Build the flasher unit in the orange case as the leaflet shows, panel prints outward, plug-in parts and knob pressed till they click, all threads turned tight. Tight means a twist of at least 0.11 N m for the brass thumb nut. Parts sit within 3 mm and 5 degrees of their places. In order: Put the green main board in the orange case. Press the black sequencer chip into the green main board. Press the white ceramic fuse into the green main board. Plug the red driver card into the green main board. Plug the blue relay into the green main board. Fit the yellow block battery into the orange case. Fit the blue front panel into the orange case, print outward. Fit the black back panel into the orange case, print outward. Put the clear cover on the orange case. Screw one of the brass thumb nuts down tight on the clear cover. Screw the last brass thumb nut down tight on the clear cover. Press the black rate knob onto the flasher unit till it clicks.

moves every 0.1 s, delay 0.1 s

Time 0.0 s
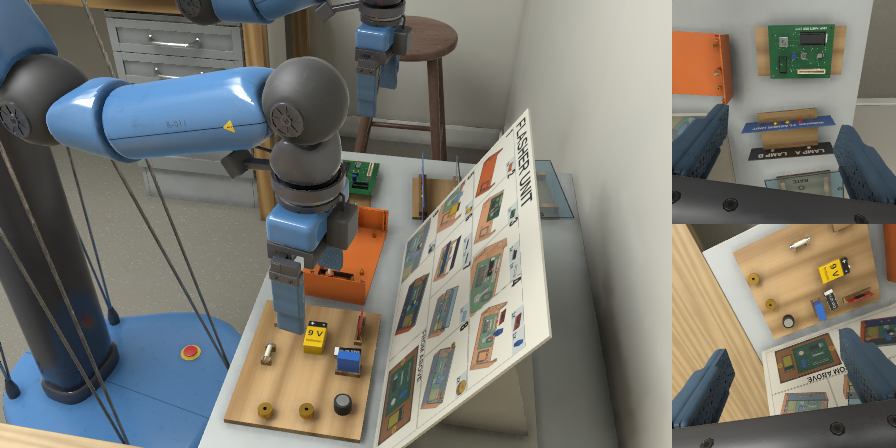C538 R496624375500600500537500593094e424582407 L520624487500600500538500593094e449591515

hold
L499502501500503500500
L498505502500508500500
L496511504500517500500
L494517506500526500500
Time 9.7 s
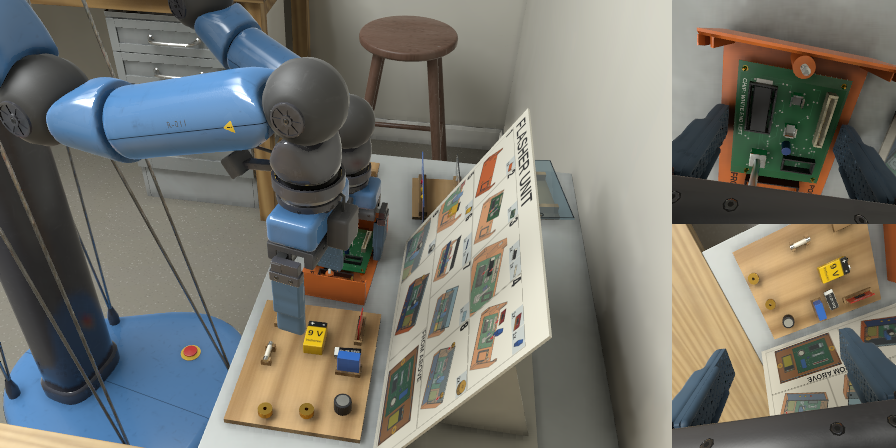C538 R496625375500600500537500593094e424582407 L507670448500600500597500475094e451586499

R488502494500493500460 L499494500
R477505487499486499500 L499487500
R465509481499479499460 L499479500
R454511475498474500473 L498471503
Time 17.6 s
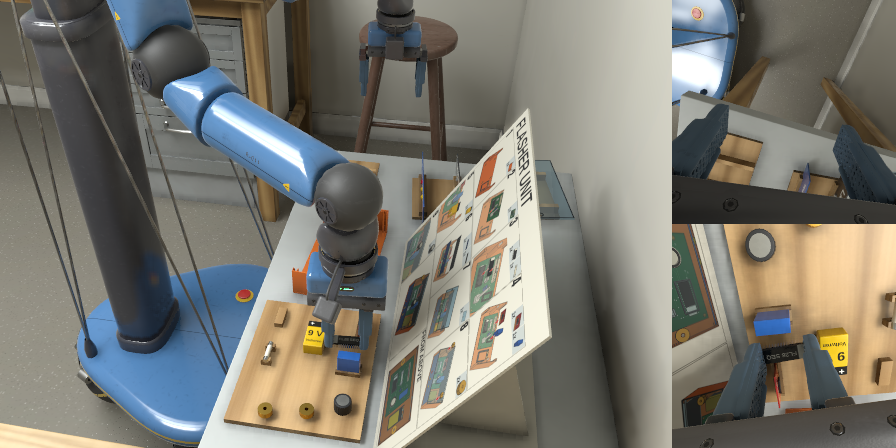C538 R506658394500600500401500512035e448590448 L529646535500600500600500495094e458595569

R498477524501520500500
R498486535501528500500
R497494544500535500500
R496499549500540500500
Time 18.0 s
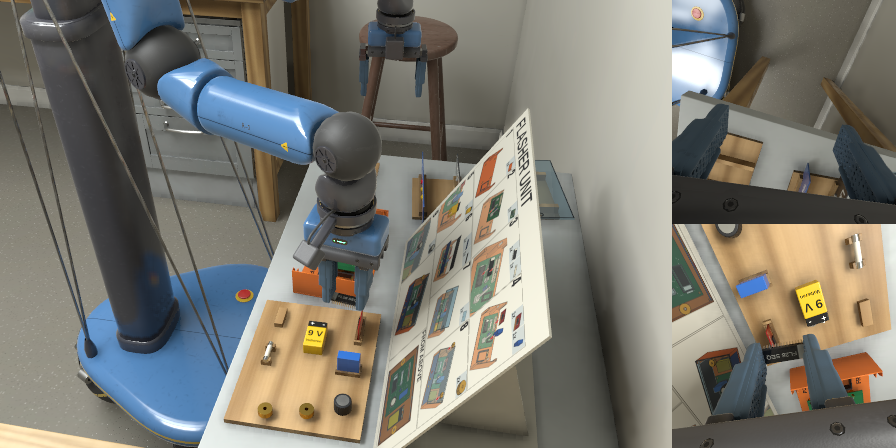C538 R506651406500600500410500544035e442594457 L529646535500600500600500495094e458595569

R497500550501541500500
R497500550501541500500
R496501550501541500500
R496501549501541500500
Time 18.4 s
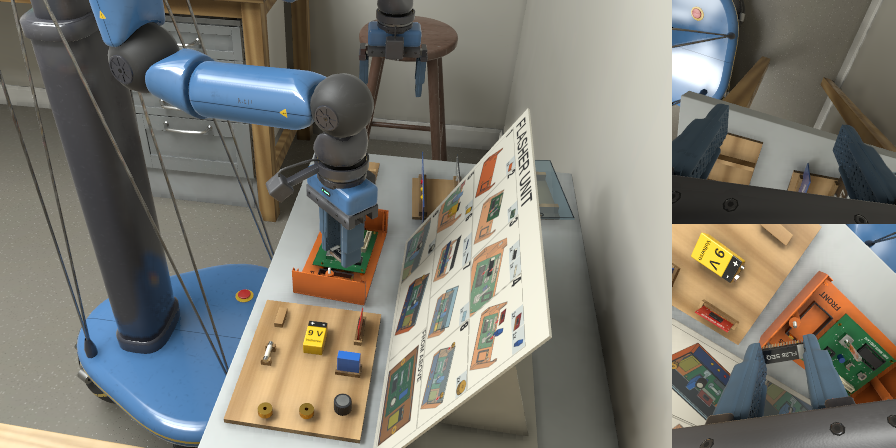C538 R504651428500600500453500588035e432596466 L529646536500600500600500495094e458595569

R497501549501541500500
R497502544500536500500
R497504536500530500500
R499506525501521500500
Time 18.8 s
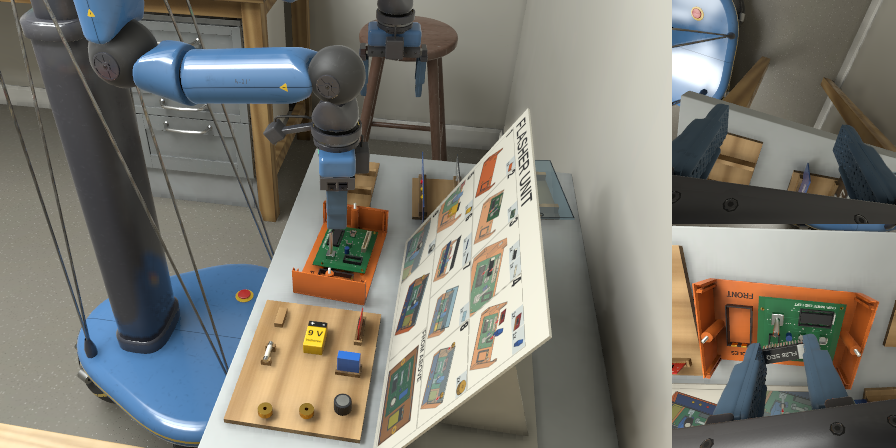C538 R503652448500600499509501600035e425596470 L529646536500600500600500495094e458595569

R500506514501512500500
R500504506501506500500
R500502502
hold
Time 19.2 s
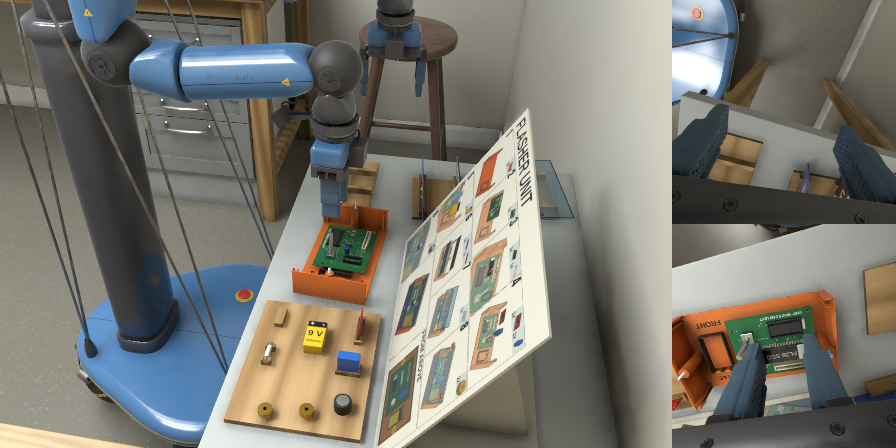C538 R502654454500600500525500597035e424596470 L529646535500600500600500495094e458595569

hold
hold
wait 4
R501503500
R501507500
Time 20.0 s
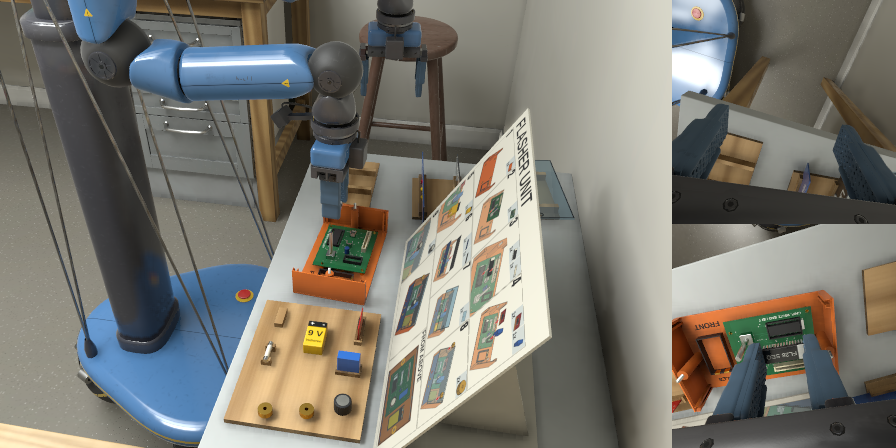C538 R502654454500600500525500597035e424596470 L529646535500600500600500495094e458595569

R501514500
R501520500
R501521500
R500518500499500499500
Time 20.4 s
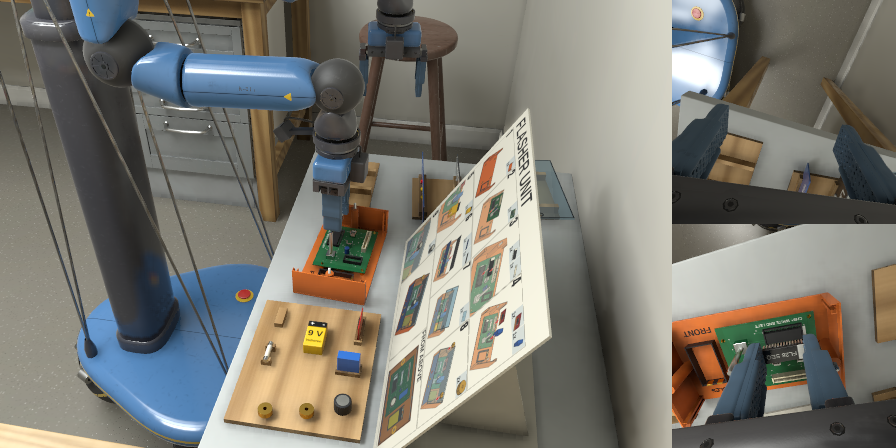C538 R503662454499600500525500597035e425596470 L529646536500600500600500495094e458595569

R500512500
R500507500500500500500
hold
hold
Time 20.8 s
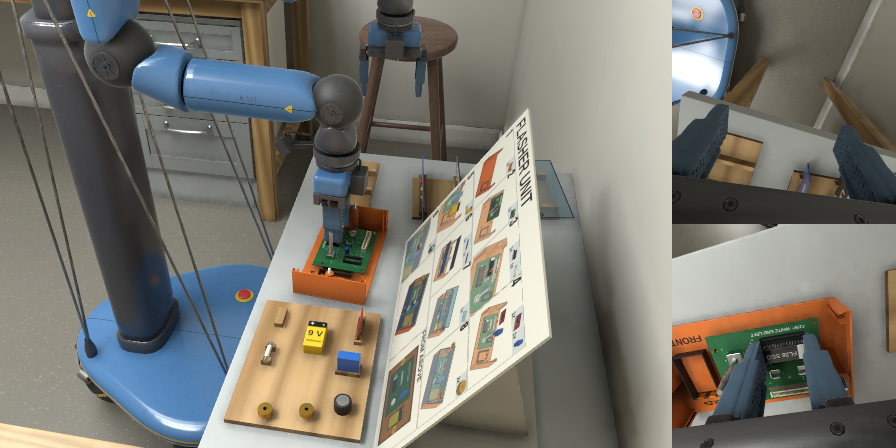C538 R503666454500600500525500597035e426596470 L529646536500600500600500495094e458595569

hold
R499501500
R498503500
R499504500
R500505500
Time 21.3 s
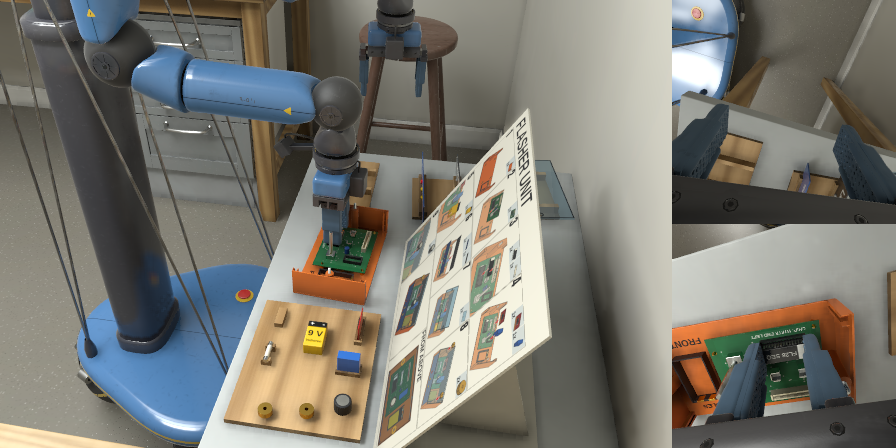C538 R503667454500600500525500597035e425596470 L529646536500600500600500495094e458595569

R500506500
R500509500
R500511500
R500512500
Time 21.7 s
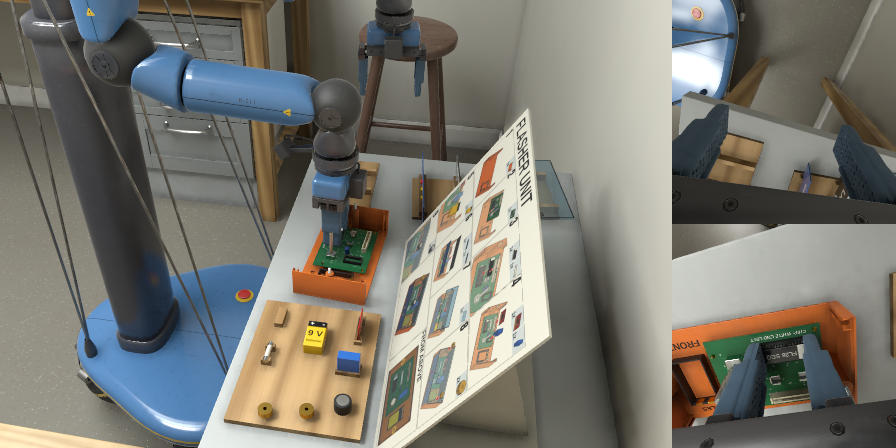C538 R503668454500600500525500597035e426596469 L529645536500600500600500495094e458595569

hold
R500512500501500501500
hold
hold
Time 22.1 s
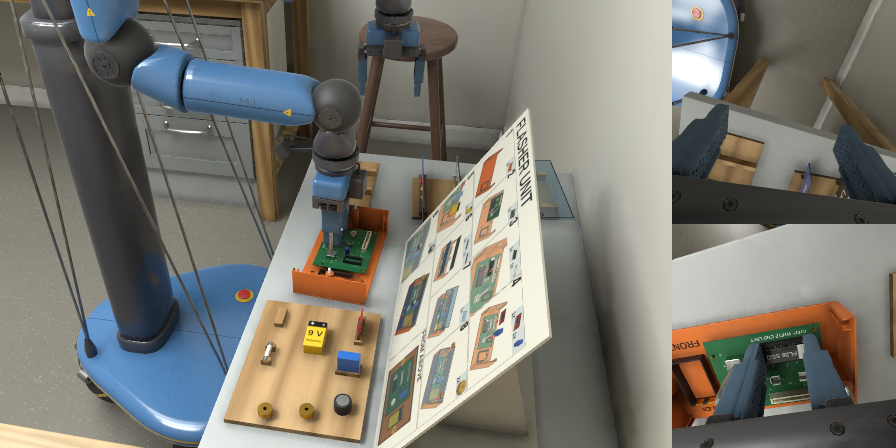C538 R503668454500600500525500597035e426596469 L529646536500600500600500495094e458595569

R500514500
R500516500
R500518500
R500519500
hold
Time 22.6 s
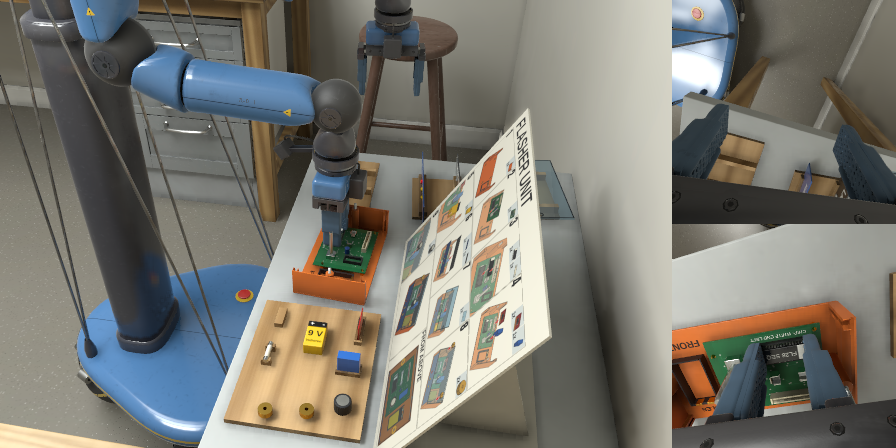C538 R503668454500600500525500597035e426596469 L528645536500600500600500495094e458595569

hold
hold
hold
R500519500
R500520500
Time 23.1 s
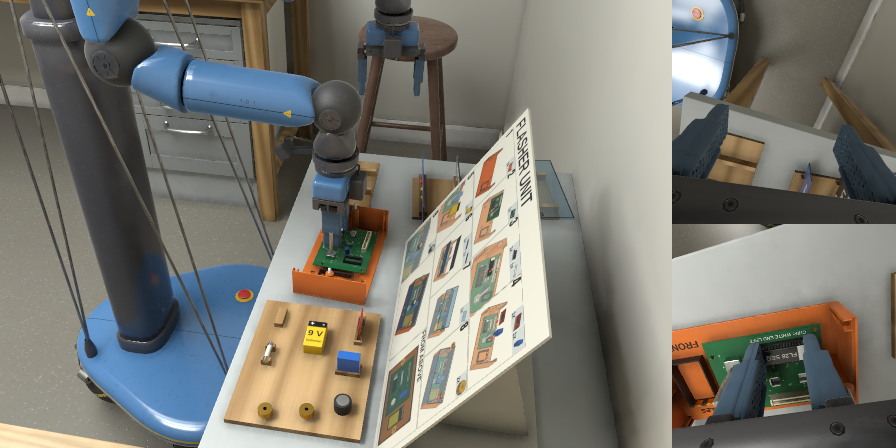C538 R503668454500600500525500597035e427596469 L528645536500600500600500495094e458595569

R500521500
R500522500
hold
hold
R500511500500500500500
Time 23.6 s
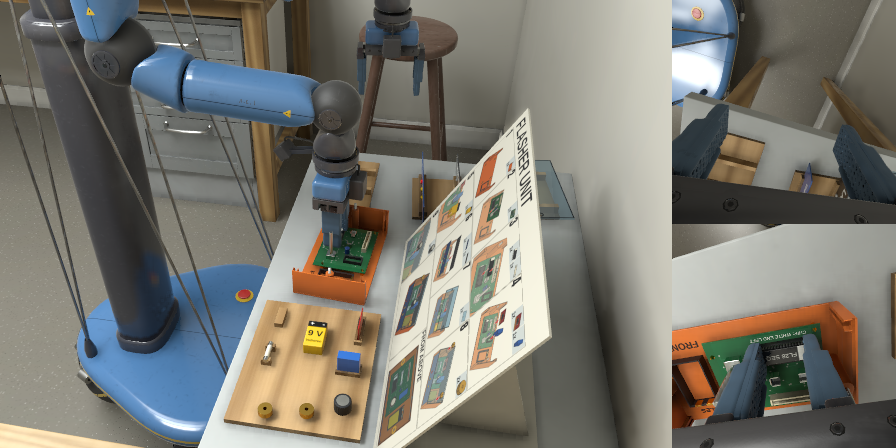C538 R503668454500600500525500597035e427596469 L528645536500600500600500495094e458595569

R500501500500500500510
R500499500500500500506
hold
R499499501
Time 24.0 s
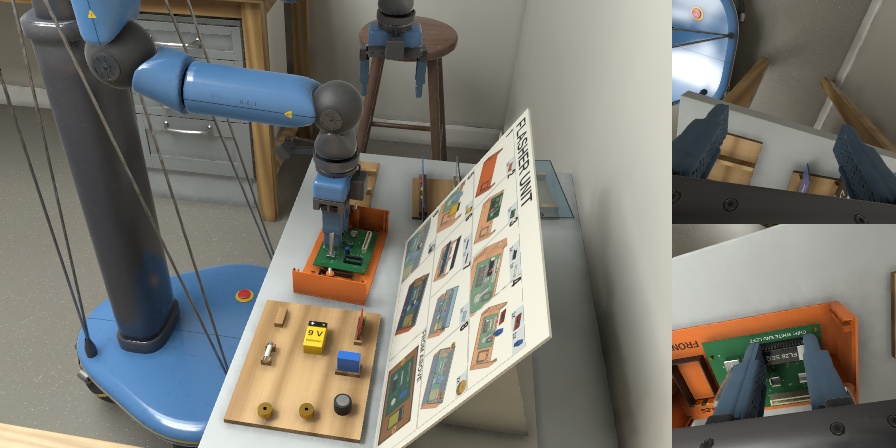C538 R503668454500600500525500597035e425596470 L530646535499600500600501495094e458595569

hold
hold
hold
R501498500
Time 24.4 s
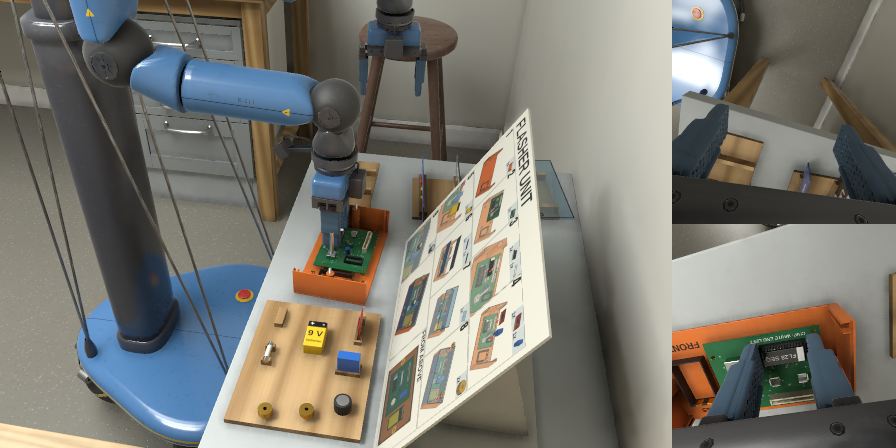C538 R503668454501600500525500597041e425596470 L529645536500600500600500495094e458595569

R500494500
R499486500
R499478499500501500500
R497473493502505500500
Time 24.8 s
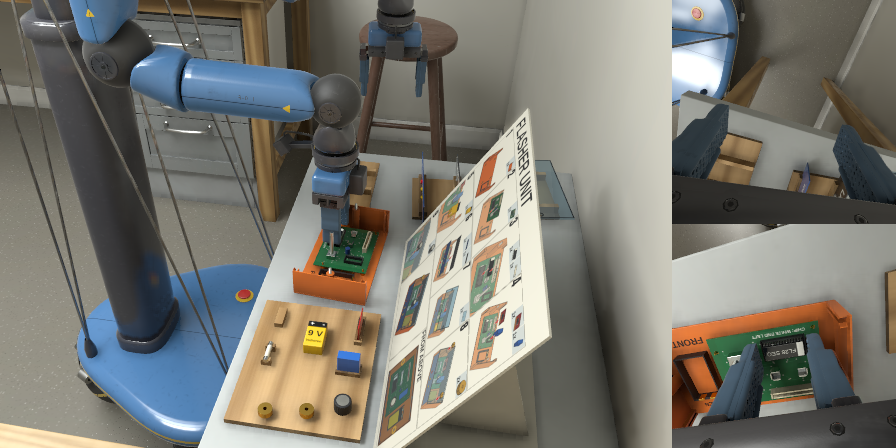C538 R503663454501600500525500597041e424596470 L529646535500600500600500495094e458595569

R494473484503510500474
R490480472505518500500
R486487461507526501500
R483494452509531502500
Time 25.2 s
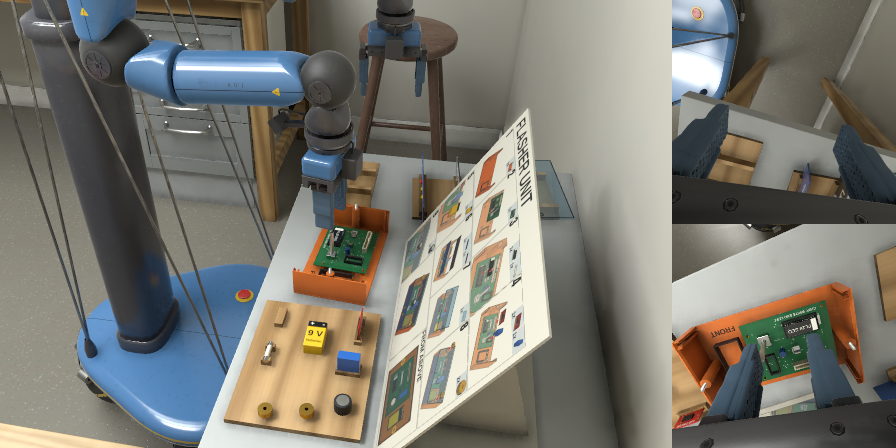C538 R498652442502600508551493586035e424596470 L529646536500600500600500495094e458595569

R481498447510534502500
R480499446511536504500
R480499445511536506500
R480500445511536507500
